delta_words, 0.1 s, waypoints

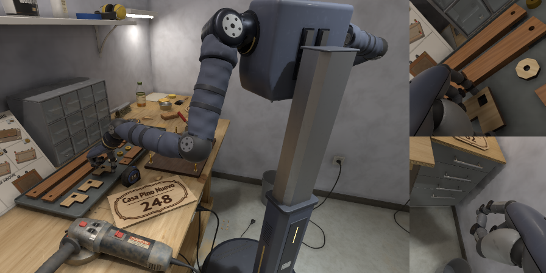R 485 422 1334, 0 100 0, -59 0 81, 0, tips 33 78 94, 29 109 122, 5 40 64, -10 38 59, -22 37 54. L -379 533 756, 0 100 0, 97 0 -24, 38, tips 15 -11 124, 15 -84 125, 6 -44 64, -10 -40 58, -21 -41 52. Base. Camera 586, 2 45 90, 100 -4 0

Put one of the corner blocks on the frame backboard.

R right 1 up 1t500500501i500500500r500500500l500500500 L right 4 up 38 away 8 cw 1 close 14t501489499i501511499m500499498r500500500l500500500 B500500500
